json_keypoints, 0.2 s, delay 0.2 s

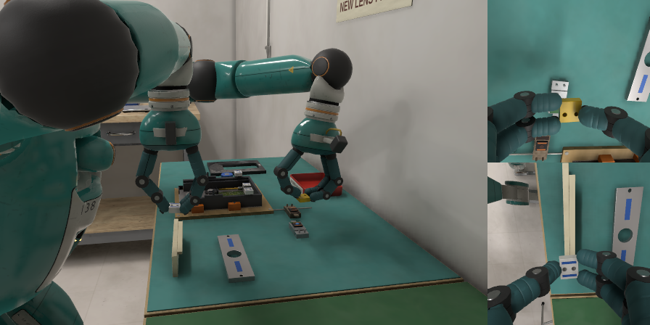R 322 -188 108, 0 -1 -100, 100 8 0, 14, tips 0 -15 145, 12 16 146, -12 15 146. L 550 -109 77, -18 -5 -98, -96 -18 19, 14, tips 0 17 130, 12 -14 132, -12 -14 130. Base. Camera 372 -767 324, 10 96 -26, 99 -10 0
{"right": {"points": [321.7, -186.8, 228.0, 304.8, -189.6, 108.0, 338.6, -186.8, 108.0], "thumb": [0.0, -15.5, 144.9], "index": [11.5, 15.8, 146.4], "middle": [-11.5, 15.3, 146.3]}, "left": {"points": [572.1, -102.9, 195.3, 533.8, -112.2, 80.7, 566.9, -105.9, 74.3], "thumb": [0.0, 17.2, 129.8], "index": [11.5, -14.2, 131.7], "middle": [-11.5, -14.3, 130.1]}, "base": [0.0, 0.0, 0.000]}

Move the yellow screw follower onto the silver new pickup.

{"right": {"points": [321.8, -186.9, 228.0, 311.9, -189.0, 108.0, 331.8, -187.4, 108.0], "thumb": [0.0, -9.1, 142.3], "index": [11.5, 12.1, 145.3], "middle": [-11.5, 9.5, 144.5]}, "left": {"points": [572.8, -108.1, 150.1, 541.0, -114.9, 34.1, 560.6, -112.9, 30.4], "thumb": [0.0, 14.1, 128.1], "index": [11.5, -11.4, 130.7], "middle": [-11.5, -12.7, 129.5]}}
